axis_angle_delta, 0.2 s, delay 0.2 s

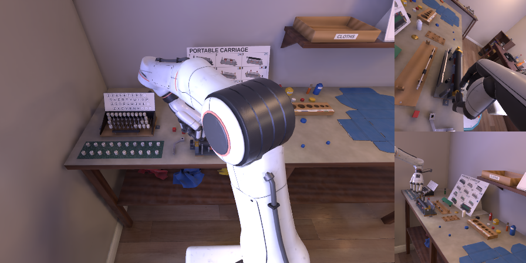R 540 145 89, 1 0 -100, -34 -94 0, 7, tips 25 46 155, 25 87 156, 9 62 105, -14 57 94, -31 56 84. Base. Camera 23 156 628, 71 -2 -71, -2 -100 0

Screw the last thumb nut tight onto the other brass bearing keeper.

position: -0.1 -0.1 -0.1; rotation: -0.01 0.01 1.00 4.5; gripper: 0.6; thumb: 0.0 0.0 0.0; index: 0.1 0.0 0.0; middle: 0.0 0.0 0.0; little: 0.0 0.0 0.0
base: 0.0 0.0 0.0
